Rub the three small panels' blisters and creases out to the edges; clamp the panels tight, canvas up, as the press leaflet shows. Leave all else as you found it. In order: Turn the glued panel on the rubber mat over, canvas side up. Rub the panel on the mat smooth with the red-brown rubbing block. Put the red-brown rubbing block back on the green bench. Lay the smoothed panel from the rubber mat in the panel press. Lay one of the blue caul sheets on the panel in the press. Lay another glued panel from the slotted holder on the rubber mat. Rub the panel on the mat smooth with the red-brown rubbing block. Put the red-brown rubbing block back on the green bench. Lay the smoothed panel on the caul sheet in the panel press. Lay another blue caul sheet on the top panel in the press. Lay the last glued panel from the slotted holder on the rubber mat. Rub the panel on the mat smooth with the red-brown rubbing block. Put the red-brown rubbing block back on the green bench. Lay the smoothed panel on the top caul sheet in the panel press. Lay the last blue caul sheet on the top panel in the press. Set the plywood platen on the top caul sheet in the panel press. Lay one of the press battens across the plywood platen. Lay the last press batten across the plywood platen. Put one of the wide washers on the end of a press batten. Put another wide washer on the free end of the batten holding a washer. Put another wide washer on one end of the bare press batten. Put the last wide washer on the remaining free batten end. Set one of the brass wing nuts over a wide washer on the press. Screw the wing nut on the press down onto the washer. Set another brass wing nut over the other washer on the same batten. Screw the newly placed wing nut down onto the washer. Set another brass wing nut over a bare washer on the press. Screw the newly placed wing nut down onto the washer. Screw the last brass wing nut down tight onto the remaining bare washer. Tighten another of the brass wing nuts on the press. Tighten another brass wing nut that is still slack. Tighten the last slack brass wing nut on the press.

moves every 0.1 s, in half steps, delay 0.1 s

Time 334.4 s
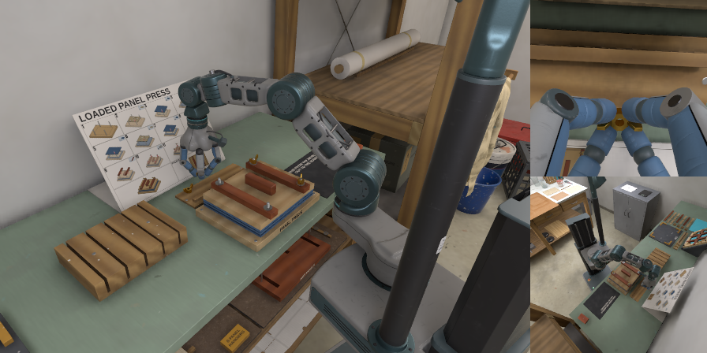C533 R453649493499600500402499479015t500484657i518500657m500517657r484500657e518576462

R569426424500444500500
R576428418499438499500
R579438412499434499500
R581450408499430499500
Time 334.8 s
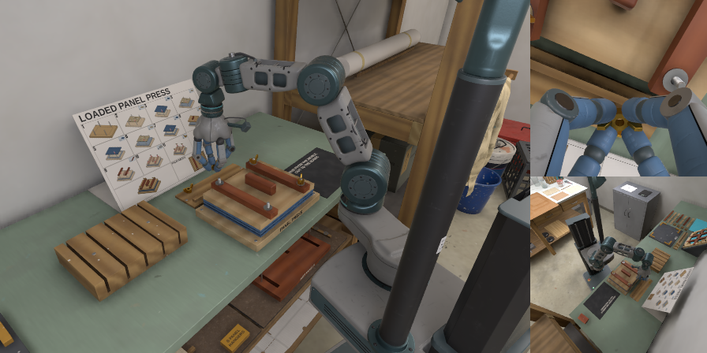C533 R468635476499600501420499440015t500484657i518500657m500517657r484500657e537563453

R585470404500426497500
R588488401500424497500
R590496400499422499500
R591498401499422499500
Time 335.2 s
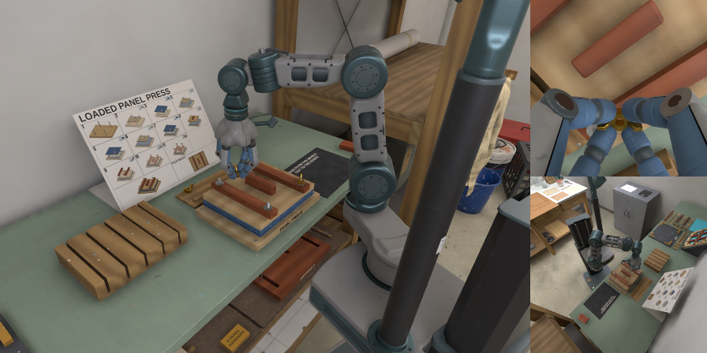C533 R486631456498600501463500407015t500484657i518500657m500517657r484500657e558557446

R592498400499424496500
R584500405499428496500
R553500439499454499500
R521500478499482499500
